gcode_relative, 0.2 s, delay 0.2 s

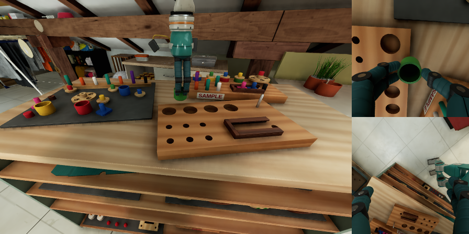R 360 -294 335, 0 1 -100, -98 21 0, 126, tips 0 -75 146, 12 74 147, -12 74 147. L 435 318 89, 0 0 -100, 62 79 0, 36, tips 0 27 145, 12 -25 146, -12 -26 147. Base. Head 46 36. Camera 169 63 239, 56 58 -59, 72 -70 0

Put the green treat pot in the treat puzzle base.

T2 G91 G1 X26.6 Y-35.1 Z3.7 A0.0 B0.0 C0.0 S20.9
